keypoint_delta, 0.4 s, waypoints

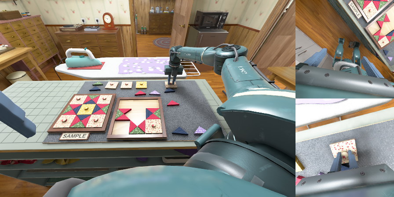R 161 436 629, 0 100 0, 100 0 2, 20. L -224 138 52, 0 100 0, 82 0 58, 110. Base. Head -35 43. Camera 470, 0 68 73, 100 0 0

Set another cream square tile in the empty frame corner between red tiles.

R498470497504499499495499499 E501500
